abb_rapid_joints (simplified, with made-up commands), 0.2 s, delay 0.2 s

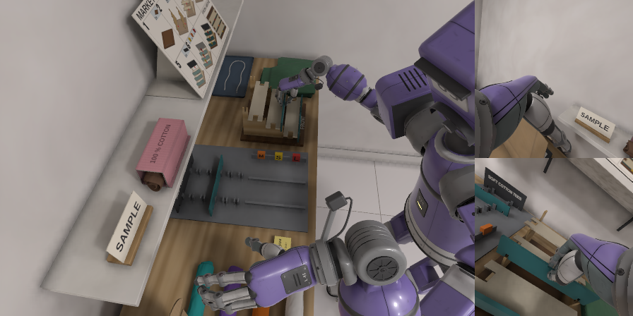R joints -4 37 57 95 62 -68 -28, 299 -610 125, 14 -2 -99, 96 -23 14, 1, tips 15 38 124, 23 54 125, 6 54 125, -10 43 56. L joints 74 34 -13 126 24 -96 82, 551 206 518, 70 -46 -55, -68 -66 -31, 96, tips 15 12 123, 21 -106 124, 4 -106 125, -13 -107 122. Torso joints 486. Base. Camera 525 405 1026, -1 -63 -77, -100 7 -5
T_ROB_R: MoveAbsJ [-3.9,36.9,56.8,94.5,62.3,-68.3,-28.0], v10, fine, tool0;
T_ROB_R: g_MoveTo 1.0;
T_ROB_R: Set_thumb [14.8,37.9,123.9];
T_ROB_R: Set_index [23.0,53.9,125.1];
T_ROB_R: Set_middle [6.3,53.8,125.2];
T_ROB_R: Set_ring [-9.9,43.2,55.6];
T_ROB_L: MoveAbsJ [73.5,34.1,-12.6,126.0,24.3,-95.8,82.1], v10, fine, tool0;
T_ROB_L: g_MoveTo 96.0;
T_ROB_L: Set_thumb [15.0,12.0,123.1];
T_ROB_L: Set_index [21.1,-105.6,124.2];
T_ROB_L: Set_middle [4.0,-106.2,125.3];
T_ROB_L: Set_ring [-12.6,-106.9,121.5];
Set_torso [486.5];
Set_base [0.0,0.0,0.0];

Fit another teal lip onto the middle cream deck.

T_ROB_R: MoveAbsJ [-3.8,36.0,56.9,94.2,62.3,-67.2,-28.8], v20, fine, tool0;
T_ROB_R: g_MoveTo 0.0;
T_ROB_R: Set_thumb [16.1,54.8,117.1];
T_ROB_R: Set_index [21.8,46.7,121.6];
T_ROB_R: Set_middle [5.6,46.7,121.7];
T_ROB_R: Set_ring [-9.9,43.3,55.6];
Set_base [-0.1,-0.1,0.0];
